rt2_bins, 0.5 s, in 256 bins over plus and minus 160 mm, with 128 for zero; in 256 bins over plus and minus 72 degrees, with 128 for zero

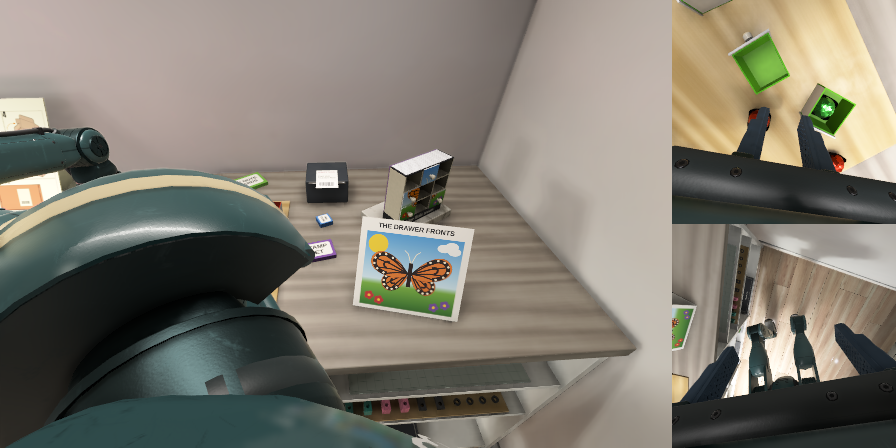R 403 -106 351, 0 0 -100, 0 -100 0, 110. L -27 660 80, 2 -11 -99, -98 -19 0, 34. Base. Head 57 40. Camera 76 71 504, 42 64 -65, 84 -55 0

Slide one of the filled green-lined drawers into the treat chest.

0 128 128 128 128 128 128 0 91 145 123 128 128 105 177 128 128 128 128 128
